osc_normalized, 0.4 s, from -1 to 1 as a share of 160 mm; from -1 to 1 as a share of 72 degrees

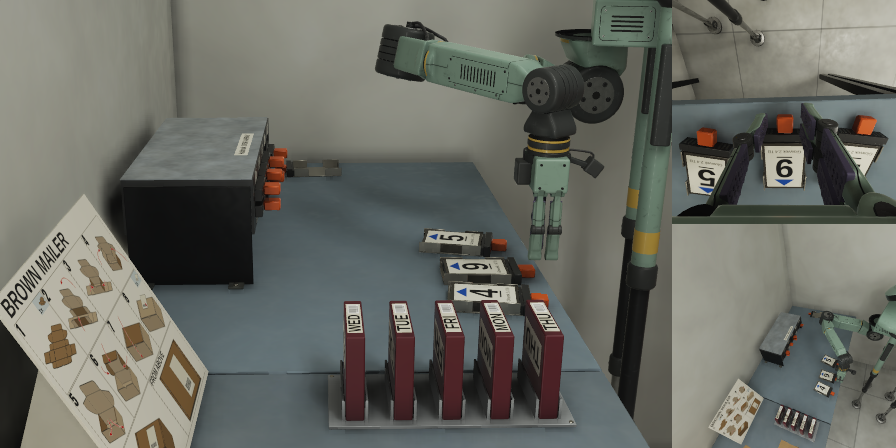R 285 380 57, 1 0 -100, -23 97 0, 39. Base. Camera 264 1783 549, 23 -92 -32, -97 -24 0

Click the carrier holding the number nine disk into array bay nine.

[0.005, 0.001, -0.007, 0.000, 0.000, 0.000, 0.35, 0.000, 0.000, 0.000]
